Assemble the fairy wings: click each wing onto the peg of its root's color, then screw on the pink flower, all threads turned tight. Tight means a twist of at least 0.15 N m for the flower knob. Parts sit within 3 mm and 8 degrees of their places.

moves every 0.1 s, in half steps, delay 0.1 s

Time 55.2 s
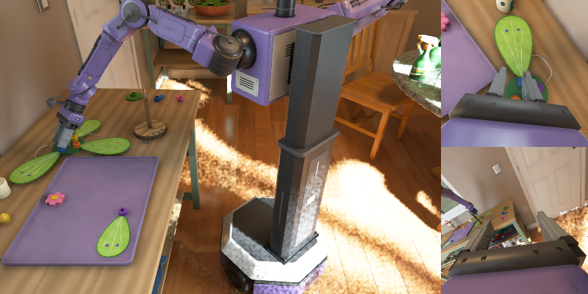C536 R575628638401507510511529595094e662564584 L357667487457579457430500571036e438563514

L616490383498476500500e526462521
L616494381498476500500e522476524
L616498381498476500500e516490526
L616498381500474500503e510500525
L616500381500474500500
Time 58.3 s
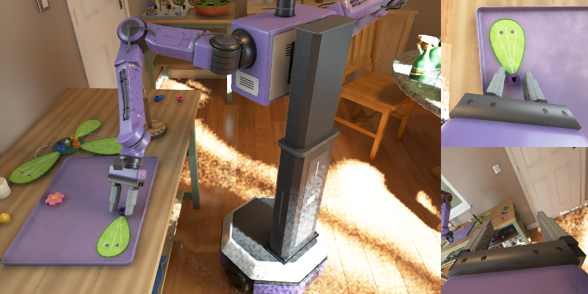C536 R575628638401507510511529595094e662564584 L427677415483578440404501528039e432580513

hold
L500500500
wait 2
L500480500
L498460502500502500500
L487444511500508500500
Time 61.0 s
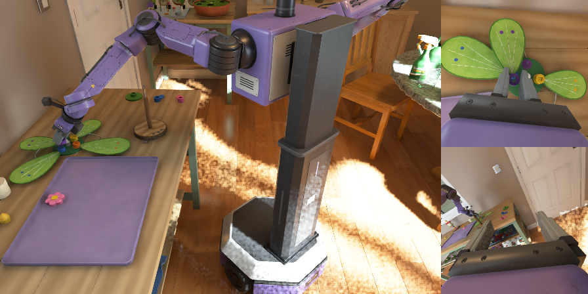C536 R575628638401507510511529595094e662564584 L352667498441579519530500595024e441580532

L461524548502528500500e483534472
L479522526
L491516511
L498510504
hold
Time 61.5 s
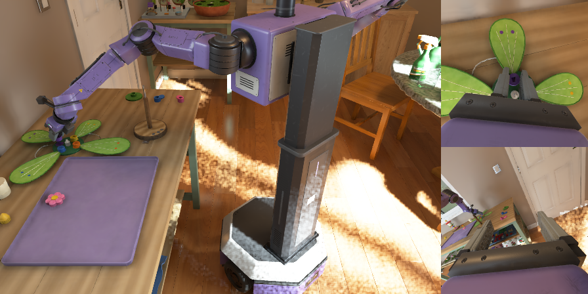C536 R575628638401507510511529595094e662564584 L344671508446579530548500587024e437587527

hold
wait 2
L496502498
L494502497
L494506497
L498510500
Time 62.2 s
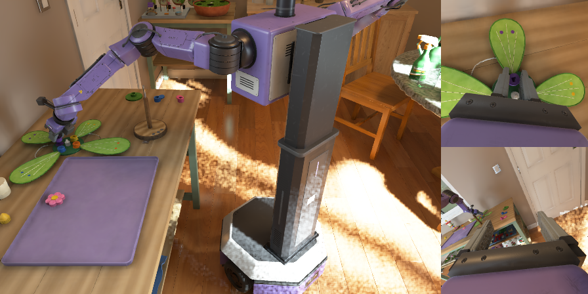C536 R575628638401507510511529595094e662564584 L344672508446579530548500588024e437588527

L500514500
L500514502
L500514500
L500516500
L498516500
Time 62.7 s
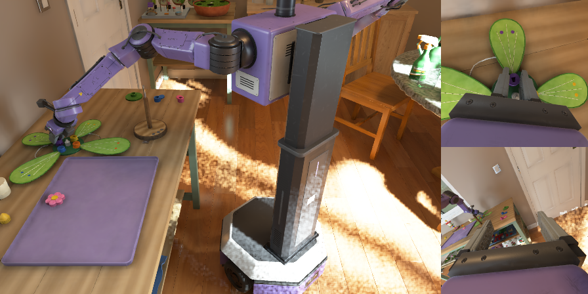C536 R576628638401507510511529595094e662564584 L343674508446579530548500588024e437589526

L500514500
L500514500
L500520500500500500500
L500524500
L500528500
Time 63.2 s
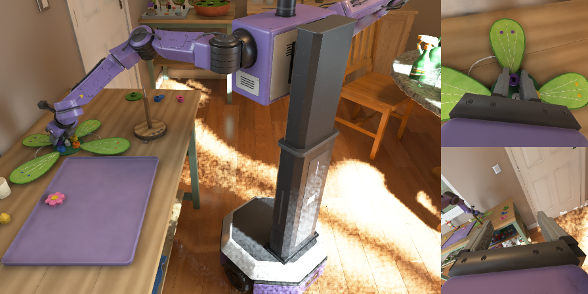C536 R576628638401507510511529595094e662564584 L343676508445578530548500588024e436590525

L500534500
L500536500
L494506499500500500500
L498508500498500496500
hold
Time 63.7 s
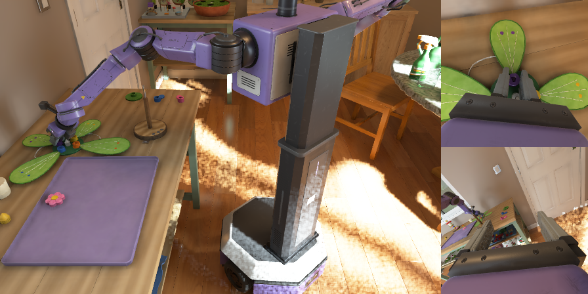C536 R577628638401507510511529595094e662564584 L343676508443577530548501588024e436591525

hold
L498506500
hold
hold
L500506498
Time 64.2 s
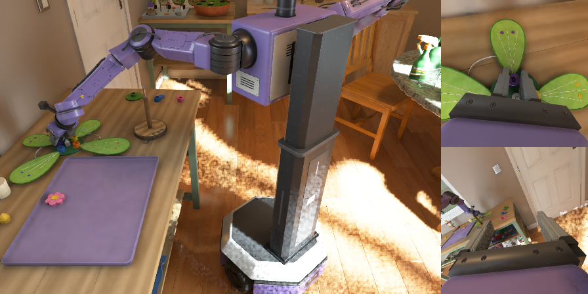C536 R576628638401507510511529595094e662564584 L343676508444578530548500588024e436590525

L500502498500500498510
L500502498500500498509
hold
hold
hold
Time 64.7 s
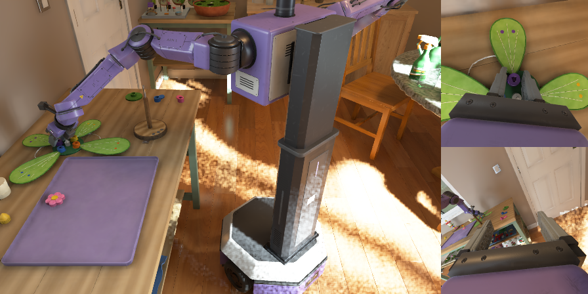C536 R575628638401507510511529595094e662564584 L343676508445578530548500588033e436589525

L500486500
L500468500
L503454490498500498500e505470509
L511448475497502494510e502468502
L524456442491502485500e497470490
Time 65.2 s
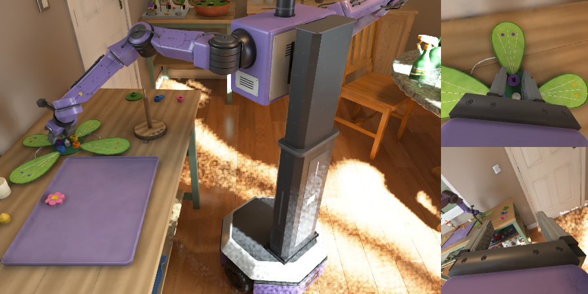C536 R575628638401507510511529595094e662564584 L343674508445578530548500588033e437586526

L538466403488502477510e491474473
L549480370485502470500e484486458
L555490353483502468510
L559498349481502466500
L561502347481502466500e478508434
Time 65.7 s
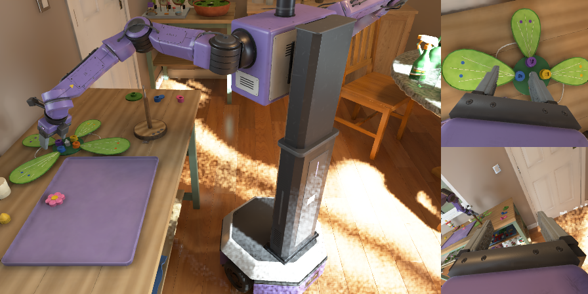C536 R575628638401507510511529595094e662564584 L350666489458587524549500587063e435582521

L561504347481502466500e479520430
L559504347481502466500e481524424
L559504347479502466500e484526420
L559504347479502466500e485530410
L558508355481502468500e491534413
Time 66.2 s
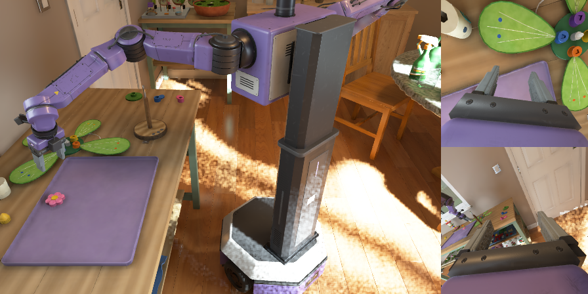C536 R575628638401507510511529595094e662564584 L362666458480597512550499586063e430585506

L553510371483500472500e496536419
L542514398486500479500
L529514429489500485500
L516514457
L508510481496500496500
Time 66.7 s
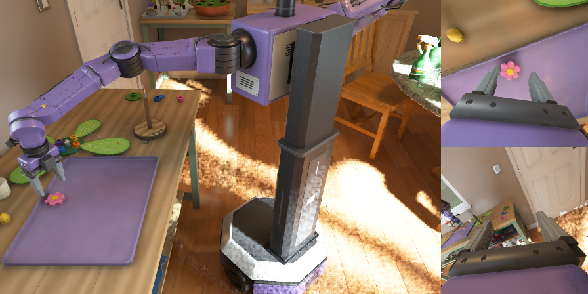C536 R575628638401507510511529595094e662564584 L372669433499600501551500586063e429591491

L503508492
hold
hold
hold
L500502500
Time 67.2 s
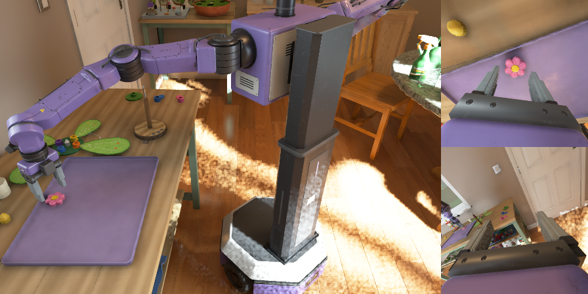C536 R575628638401507510511529595094e662564584 L373670431501600500551500586063e430593488

L500512502
L500526504502498500500
L500538504
L500542502
L500536500
L500526500
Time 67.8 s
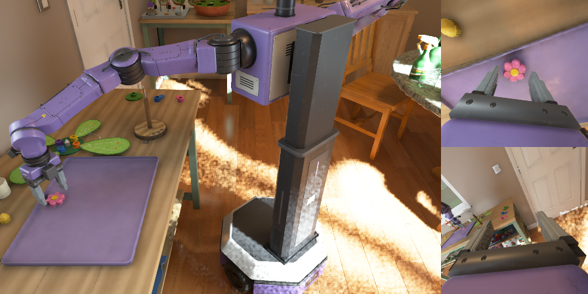C536 R575628638401507510511529595094e662564584 L373675431501600501550499586063e430595487

hold
hold
hold
L500500500500500500460
L500500500500500500460
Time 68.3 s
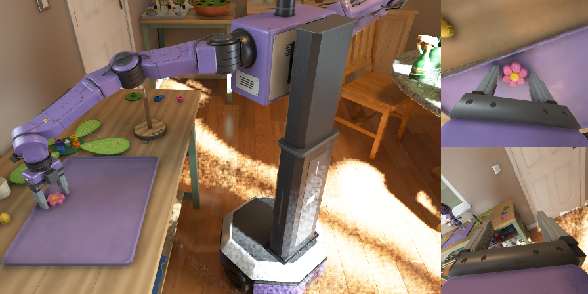C536 R575628638401507510511529595094e662564584 L373679431501600501550499587063e430597486

L500500500500500500460
L502500500500500500490
L502500500500500500490
L500500500500500500490
L500500500
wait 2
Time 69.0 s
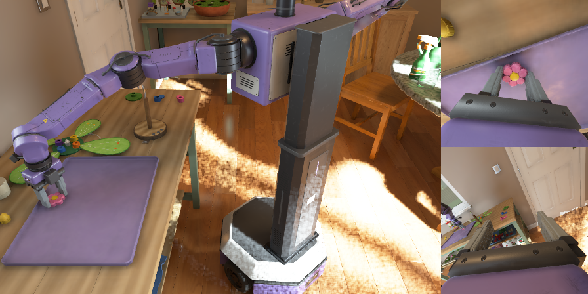C536 R575628638401507510511529595094e662564584 L373679431501600501550499587049e430597486

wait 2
L500478500
L500458502
L496444516e495470528
L492444535e496468542
L481452574500502500500e496472564
L471464608500504500500e500474582
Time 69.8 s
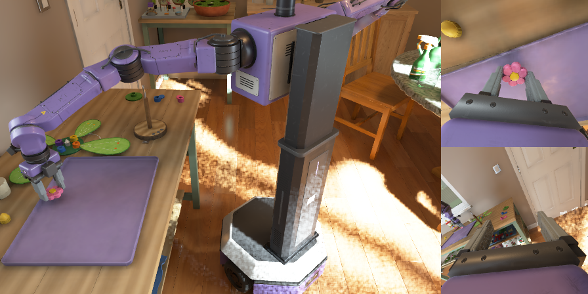C536 R575628638401507510511529595094e662563584 L372671433500600501550499587049e430593489

L465478633500506500500e503482595
L464488643500506500500
L466496645500506500500
L464498645500506500500
L464500645500506500500e514500566
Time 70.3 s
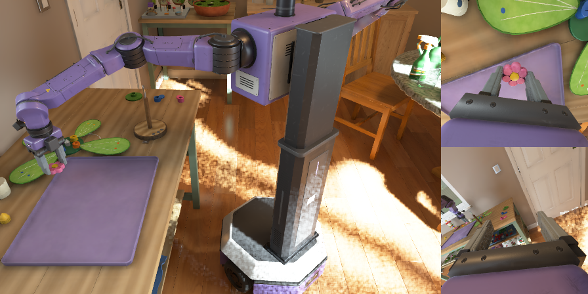C536 R575628638401507510511529595094e662564584 L366667458500600500553500585049e430589506

L464500645500506500500e516506560
L464502645500506500500e515510552
L464504643500506500500e514510540
L467508631e508516525
L473512614500504500500e506518517
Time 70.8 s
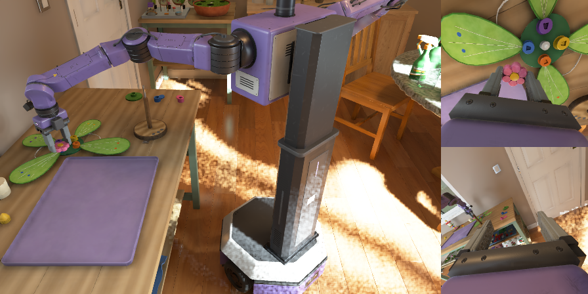C536 R575628638401507510511529595094e662564584 L359667487500600500556500583049e433589518

L479514586e505518509
L486514559
L491512531
L495508514
L498504504
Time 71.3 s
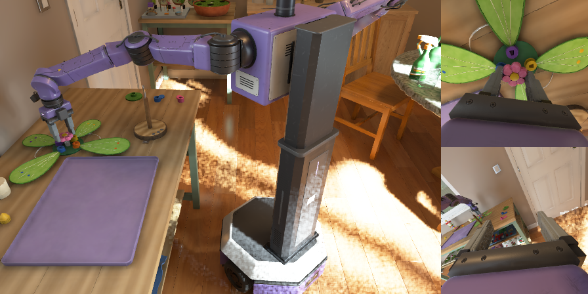C536 R575628638401507510511529595094e662564584 L355669504500600500558500582049e434593520

L500502500
hold
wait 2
L500502500
L500504500
L500508500
